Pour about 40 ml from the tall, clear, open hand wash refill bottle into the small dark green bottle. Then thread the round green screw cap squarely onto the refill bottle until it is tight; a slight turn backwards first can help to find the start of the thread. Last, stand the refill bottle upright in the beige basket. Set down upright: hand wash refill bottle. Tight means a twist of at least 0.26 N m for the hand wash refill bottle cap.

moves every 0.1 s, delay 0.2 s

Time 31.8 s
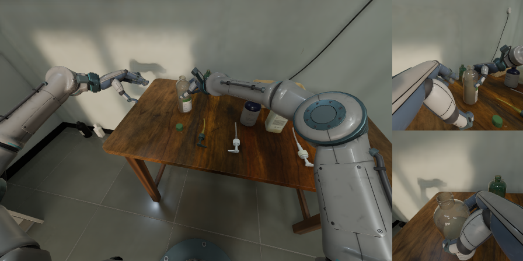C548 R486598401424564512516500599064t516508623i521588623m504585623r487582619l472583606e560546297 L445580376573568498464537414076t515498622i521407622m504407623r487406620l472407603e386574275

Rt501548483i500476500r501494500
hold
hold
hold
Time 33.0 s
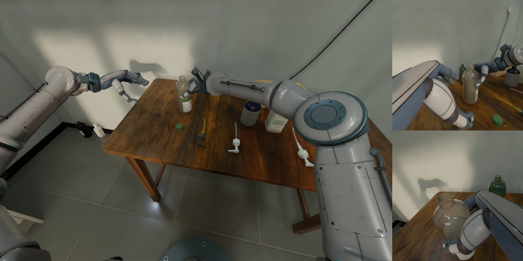C548 R487597400424564512516500599064t515508623i521588623m504585623r488582620l472583606e560546297 L446580376573569499464536414076t515498622i521407622m504407623r487406620l472407603e386574274

R511461488 L519513493500498514500
R521471477500499500500 L521514492499497516500
R529486468 L521515492499498517500
R533496465 L521515493500498517500
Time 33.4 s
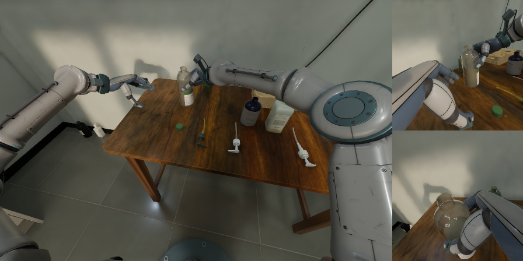C548 R490584397424564512516500599064t513508623i521588623m504585623r488583620l472583606e562539293 L452586374560580499461529413076t515498622i521407622m504407623r487406620l472407603e386572274

R533498464500498500500 L521516493500498517500
R532499463 L521515493500498517500
R533499464500498500500 L521515493499498517500
R533499464 L521516493499498516500
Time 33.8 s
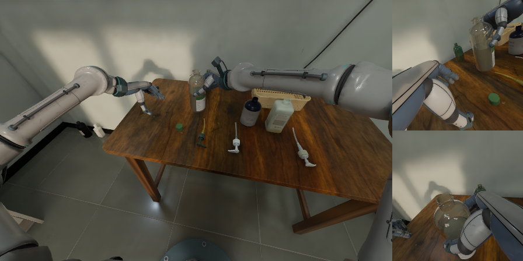C548 R504582382424564511515500599064t513508623i521588623m504585623r488583620l472583606e577529281 L460593371538593500458517411076t515498622i521407622m504407623r487406620l472407603e388569276

R533500464499498500500 L521516493500497516500e512494515
R533500464499498500500t505548483m501483497r500494500 L519515494500498515500
R531500466 L516513495499498513500
R524499473500498500500 L513510496499499511500
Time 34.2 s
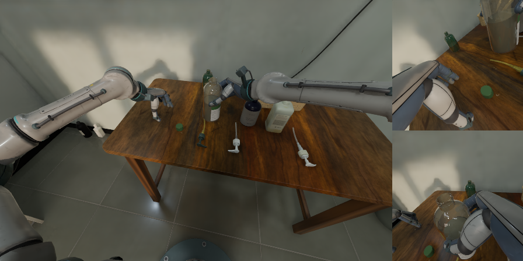C548 R518582366424564510513500599064t513508623i521588623m504585623r488583620l472583606e592527267 L468600369515599501458507409076t515498622i521407622m504407623r487406620l472407603e392565282

R516499481 L509507496500499508500
R508500490 L504504498
R502500497 L501501499500500501500
hold
